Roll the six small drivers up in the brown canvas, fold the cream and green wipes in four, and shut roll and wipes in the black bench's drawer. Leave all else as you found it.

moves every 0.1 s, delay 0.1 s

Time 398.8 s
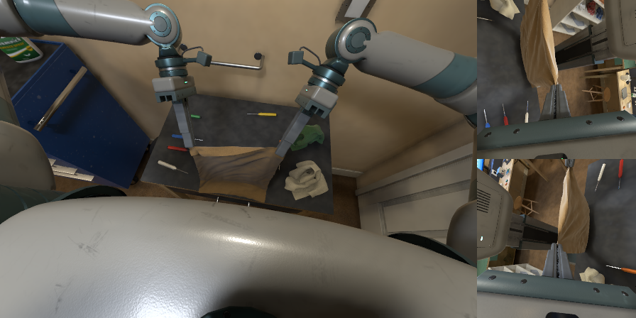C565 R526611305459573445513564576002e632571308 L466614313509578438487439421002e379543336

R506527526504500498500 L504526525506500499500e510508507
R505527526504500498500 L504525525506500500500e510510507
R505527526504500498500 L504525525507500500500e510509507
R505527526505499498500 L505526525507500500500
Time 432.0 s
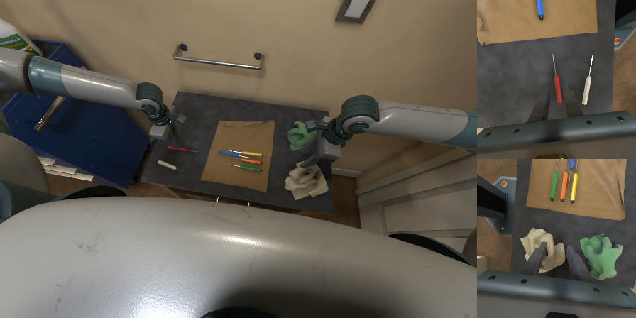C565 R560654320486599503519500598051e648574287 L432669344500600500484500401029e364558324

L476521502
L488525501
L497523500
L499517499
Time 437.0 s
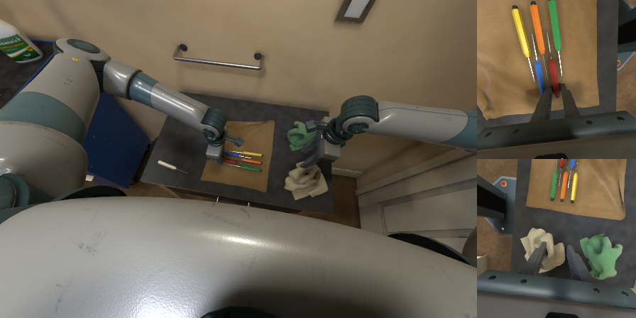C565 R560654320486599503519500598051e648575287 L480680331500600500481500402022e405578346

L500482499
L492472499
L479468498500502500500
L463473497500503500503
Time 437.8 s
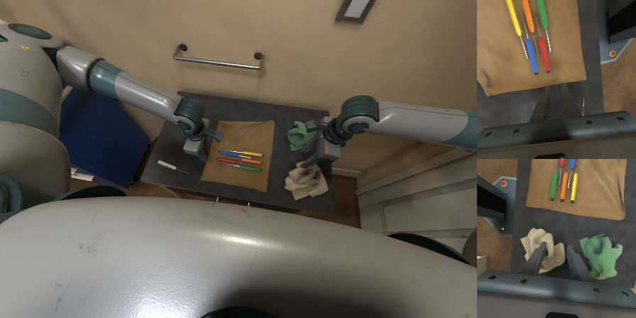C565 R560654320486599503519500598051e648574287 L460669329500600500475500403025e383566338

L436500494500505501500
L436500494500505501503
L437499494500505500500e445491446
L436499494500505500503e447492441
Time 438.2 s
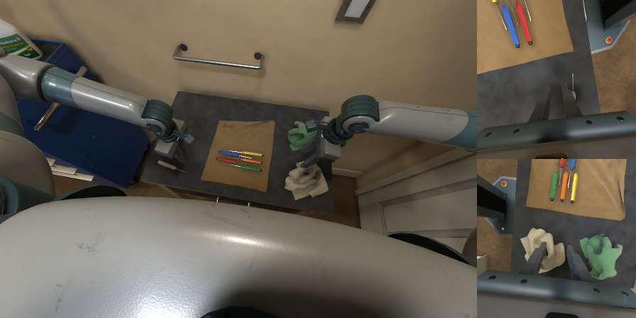C565 R560654320486599503519500598051e648574287 L438669328500600500469500405028e363562322

L436499494500505500500
L443504495500505501500
L457511496
L473519497500502501500e489508480
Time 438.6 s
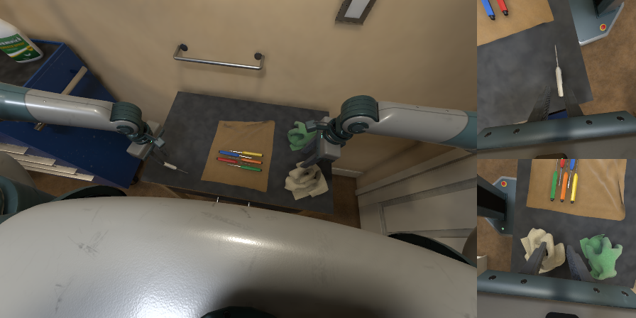C565 R561654320486599503519500598051e648575288 L421670327500600500464500407029e351560307

L487525498e497514493
L495524499
L499520499
L500513499
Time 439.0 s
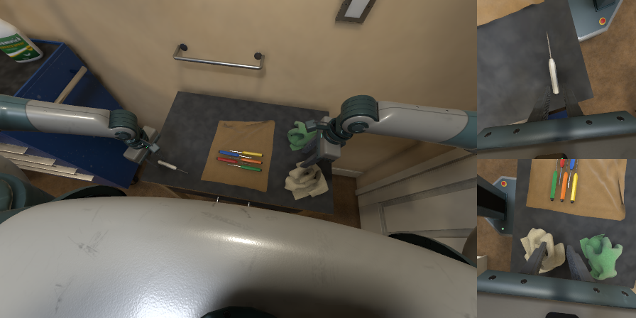C565 R560654320486599503519500598051e648575287 L416678326500600500463500407029e349563302

hold
hold
hold
L501499499500500500470
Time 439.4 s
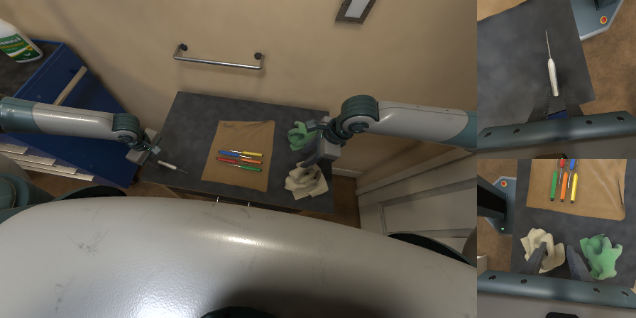C565 R560654320486599503519500598051e648575287 L416680326499600500463500407029e350565303

hold
hold
hold
hold
hold
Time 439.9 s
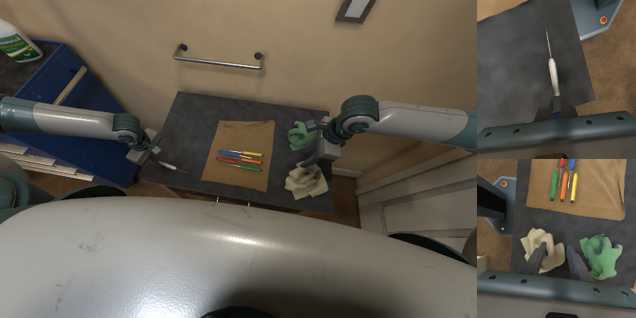C565 R560654320486599503519500598051e648575287 L416680326499600500463500407014e350565303

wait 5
L501499499
hold
hold
L500487499
L503476499
L516471498500499500500
L532474497500497500500
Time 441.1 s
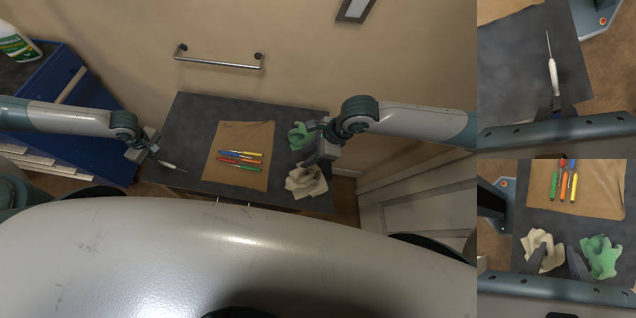C565 R560654320486599503519500598051e648575287 L417676326500600500463500407014e349564302

L549482497500496500500
L558490497500495500500e538512550
L563496496500495500500
L565498496500495500500
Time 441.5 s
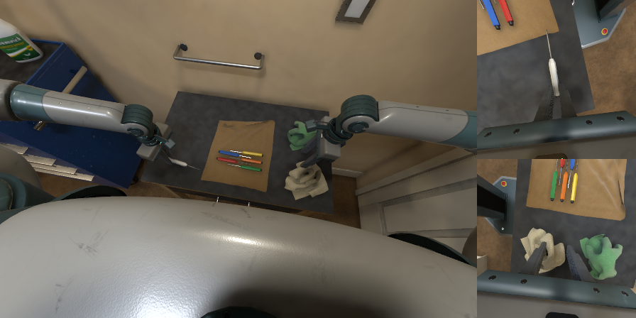C565 R560654320486599503519500598051e648575288 L432670325499600500468500405014e355565312

L565499495500495500500
L565499495500495499500
L565499495500495499500e560519543
L564499496500495499500
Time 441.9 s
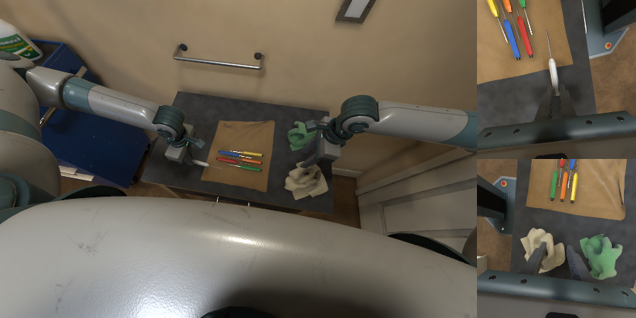C565 R560654320486599503519500598051e648575287 L457670324499600500474500403014e378574333

L562500496500495499500
L558502495500495500500
L543508496
L525515497
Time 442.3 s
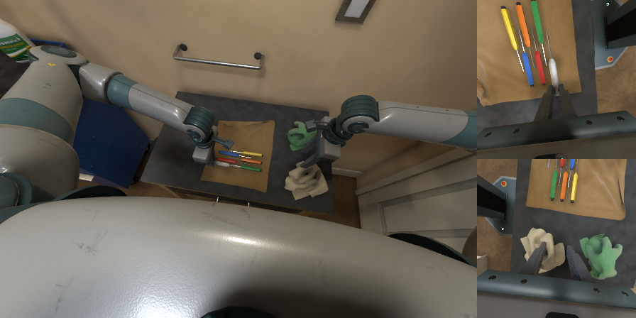C565 R560654320486599503519500598051e648574287 L474671323499600500479500402014e393579341

L511520499501499499500
L503521499
L500517499
L499513499
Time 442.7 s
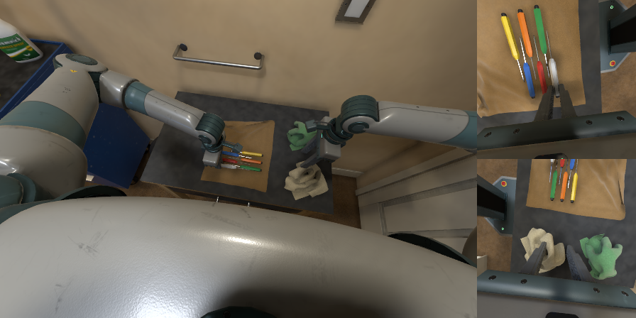C565 R560654320486599503519500598051e648574287 L479677323500600500481500402014e401584343

hold
L500503500500500500500
L500501499
hold
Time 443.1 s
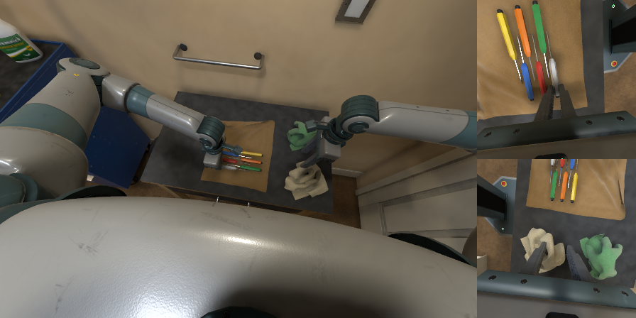C565 R560654320486599503519500598051e648574287 L479680323500600500481500402014e401587342

hold
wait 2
R491501501500500500505 L499499499500500500514
R481503502500500500514 L499499499500500500508
R468506505500500499500
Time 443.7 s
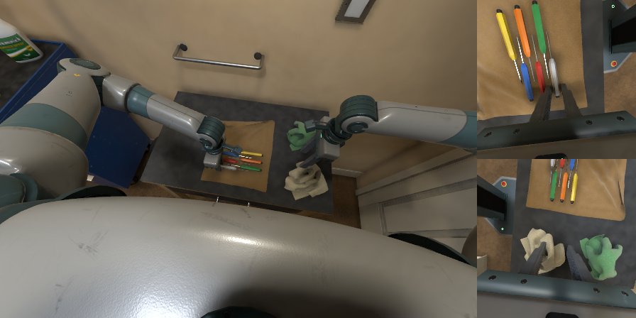C565 R559654320486599503518500598065e647575288 L479680323500600500481500402028e401587342

R458508507500500499510e467514538 L499498500
R453510508e461515541 L500493499
R451510507500500499510 L500486500500500500510
R451510507 L502480502500500499500
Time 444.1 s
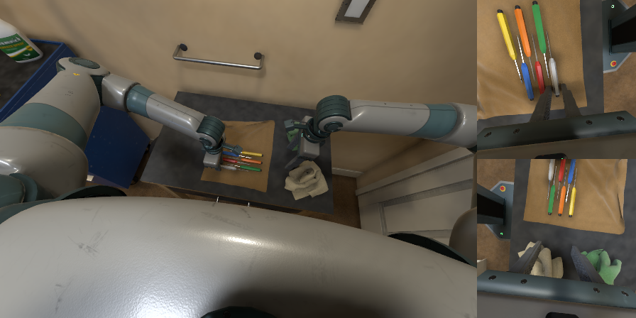C565 R546657322487599502519500598085e638579299 L479679323500600500481500402023e401586342

R451510507500500499508 L504478506500500497525
R451511507 L507484509499500496500
R452513507 L509491512499500494522
R457520506 L510496513498500494500e495492500
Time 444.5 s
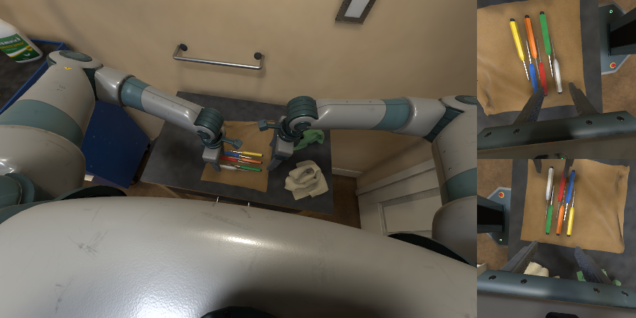C565 R529661325488599502519500598092e622585311 L481673325503600500481500402075e399583343

R463527506 L511498514499500493510
R471527504 L510498512499500494500
R480523502 L507500508
R489518501 L504504504
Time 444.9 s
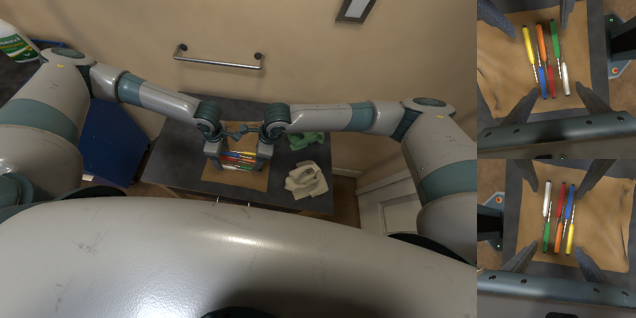C565 R517670327488599502518501598092e610592316 L484672329510599498481500402094e397581342

R495516499 L502509502500500499500
R499515499 L501512500
R500514499 L500513499
R500513500 L500514499
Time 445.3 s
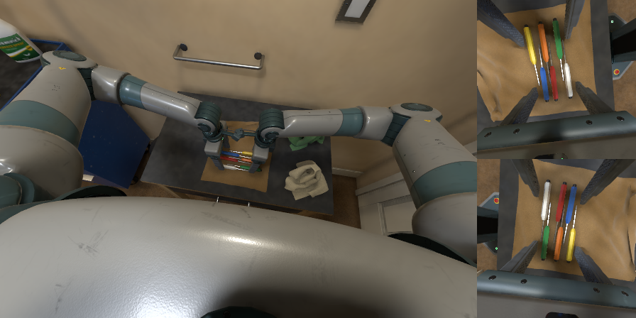C565 R515675327488599502519500598092e606597316 L485675331511599498481500402094e397582342

R500513499 L500513499
R500509499 L501509499
hold
hold
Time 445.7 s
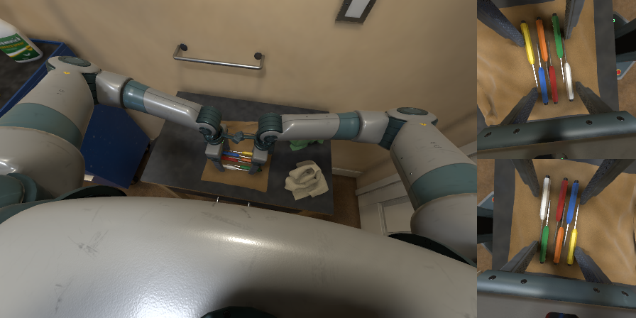C565 R515679327488599502518500598092e606599315 L485680330511599498481500402094e397585341

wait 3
R501499499
R502499499
hold
hold
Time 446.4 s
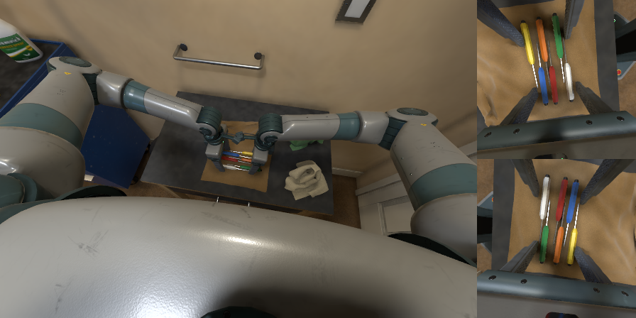C565 R515680327488599502519500598092e606599315 L485680330511599498481500402094e398585341

hold
R500499499501500500497 L500499499500500500496
hold
hold
R501500500500500500500 L500499500
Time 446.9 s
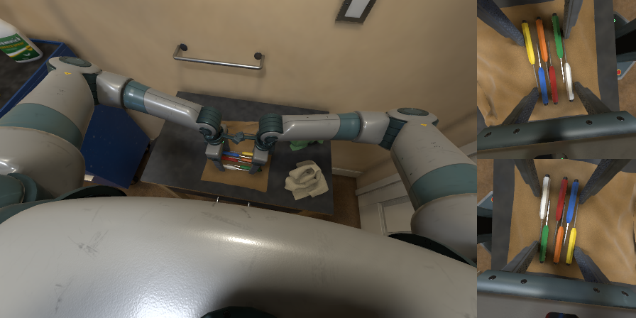C565 R515680327488599503519500598089e606599315 L485680330511599498481500402090e398585341

R501500500500500500493 L500499500500500500492
hold
R500499500
R500499500500500500492 L500500500500500500492
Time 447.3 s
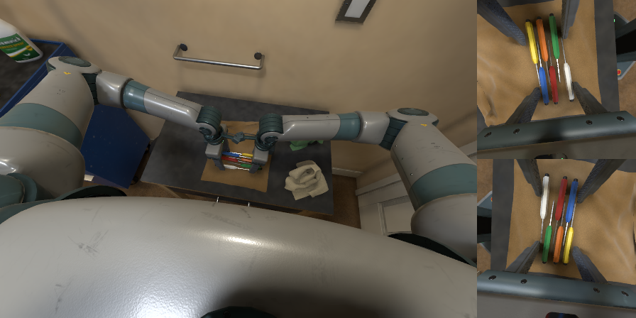C565 R516680328488599503519500598082e606599314 L485680331511599497481500402082e397585341

hold
R500499500500500500492 L501499501500500500492
R500499501
R501499501500500500493 L501499501501500500493
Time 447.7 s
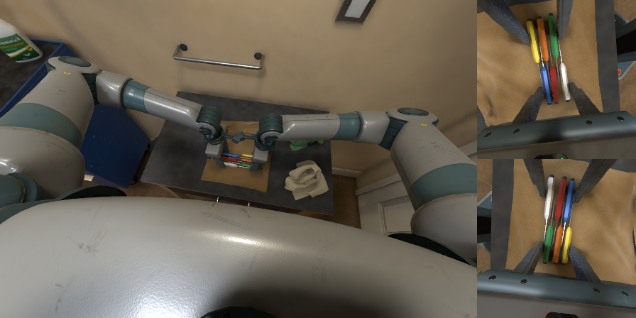C565 R515680328488599503519500598066e606599315 L485680331511599497481499402066e398585341

hold
R501499500
R500499500
R500499500500500500496 L500499500500500500496
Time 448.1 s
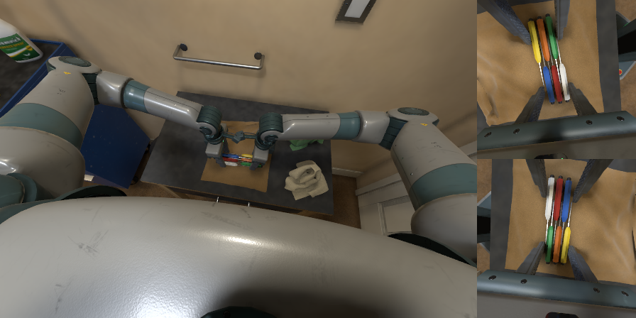C565 R516680328488599502519500598059e606599315 L485680331511599498481500402059e398585341

hold
hold
hold
hold
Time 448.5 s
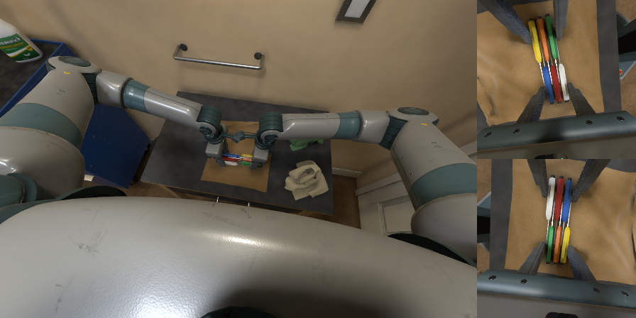C565 R516680328488599502518500598056e606599315 L485680332511599498481500402056e397585341

hold
R500499500500500500510 L501499499500500500510
hold
hold
hold
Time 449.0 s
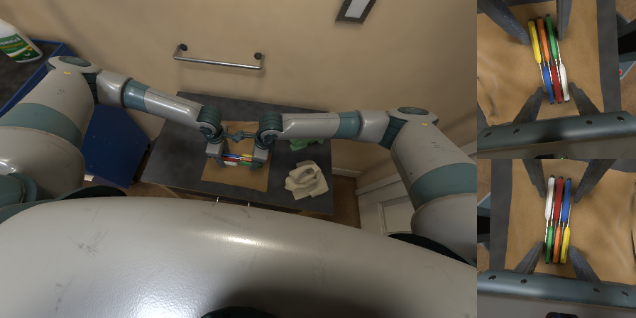C565 R516680329488599502518500598066e606599315 L485680332511599498481500402066e398585341

R501494498 L500494499
R502483498 L498484499
R504478489500500499489e505488504 L493478492500500501489
R505481472500500498500e504492502 L485480478501500502500
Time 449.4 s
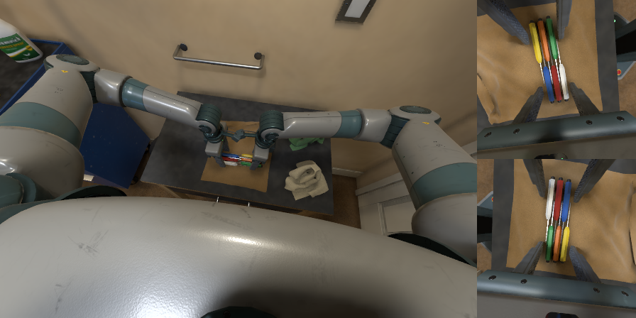C565 R516676328488599502519500598066e607597315 L484676331511599498481500402055e396583341

R506489454500500496477 L478488463501500504487
R506496444499500496500 L473496454501500505500
R507501440499500495465 L472501451501500505488
R507503441498500495500 L472504452500500505500e492512491
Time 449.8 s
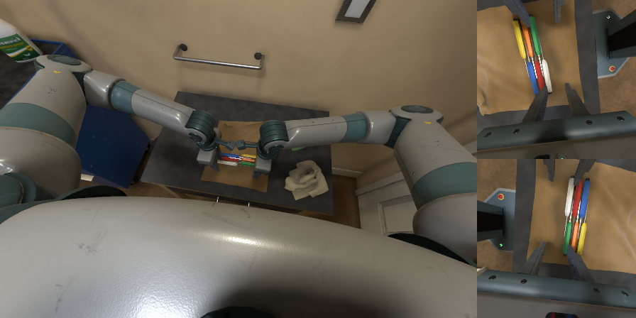C565 R518673312493600502519499598031e607599314 L476674318507600499481501402031e392584339

R506508451499500496500 L477508461500500504500
R504514468499500497500 L486514474
R502518483 L494517487
R501516493 L498515495500500501500
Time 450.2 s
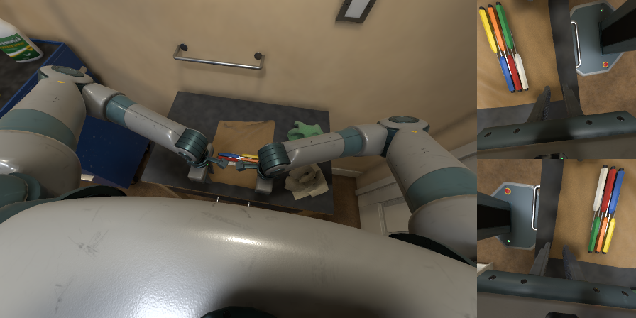C565 R520677299497600501519499598031e605605312 L470678308504600499481500402030e391589336

R501511497 L500510498
L500505499
hold
R500500499
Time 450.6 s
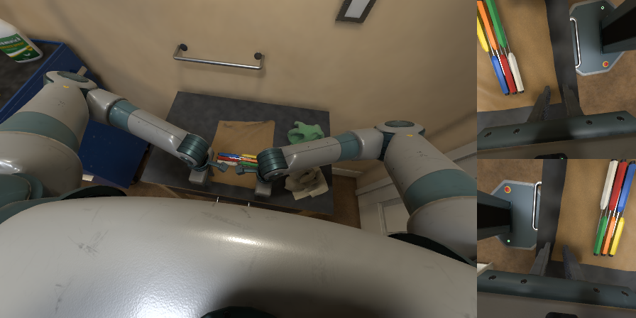C565 R520680298497600501519500598031e605607311 L470680308503600499481500402030e391591335

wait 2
L501500499
R500500499
L501501499
L500502499
R500500499 L500502499
